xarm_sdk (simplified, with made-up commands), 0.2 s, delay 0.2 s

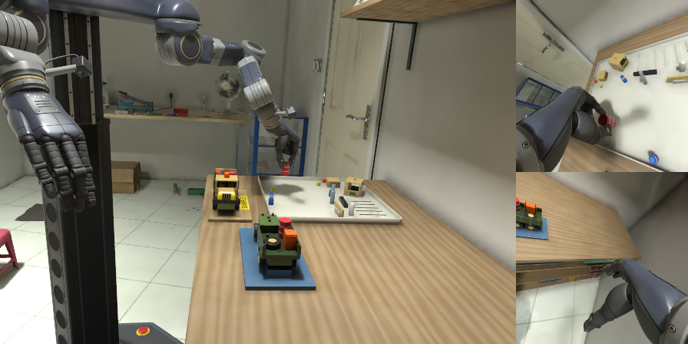R 401 -287 203, 0 0 -100, 100 0 0, 96, tips 15 -12 123, 21 106 124, 4 106 125, -13 107 122, -28 104 102. L 331 419 110, -1 0 -100, -20 -98 0, 8, tips 16 -30 124, 16 -62 125, 7 -43 65, -10 -41 58, -21 -40 53. Base. Camera 928 -538 387, -57 78 -27, 80 60 6
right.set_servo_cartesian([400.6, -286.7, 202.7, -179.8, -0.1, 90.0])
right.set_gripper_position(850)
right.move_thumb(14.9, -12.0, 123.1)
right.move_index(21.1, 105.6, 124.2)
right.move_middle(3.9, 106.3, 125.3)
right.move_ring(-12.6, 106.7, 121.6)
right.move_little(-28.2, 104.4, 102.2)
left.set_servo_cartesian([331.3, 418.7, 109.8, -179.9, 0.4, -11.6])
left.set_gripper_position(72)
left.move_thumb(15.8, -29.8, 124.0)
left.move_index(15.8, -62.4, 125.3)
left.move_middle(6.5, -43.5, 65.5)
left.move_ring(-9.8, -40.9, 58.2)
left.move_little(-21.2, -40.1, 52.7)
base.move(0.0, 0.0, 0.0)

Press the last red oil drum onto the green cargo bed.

right.set_servo_cartesian([400.1, -286.9, 202.7, -179.8, -0.1, 90.0])
left.set_servo_cartesian([413.5, 339.0, 125.3, -179.8, 0.0, -33.2])
left.set_gripper_position(0)
left.move_thumb(17.4, -48.1, 118.1)
left.move_index(19.0, -44.0, 119.0)
left.move_middle(6.5, -43.9, 63.7)
left.move_ring(-10.2, -41.8, 56.4)
left.move_little(-21.3, -41.3, 51.4)
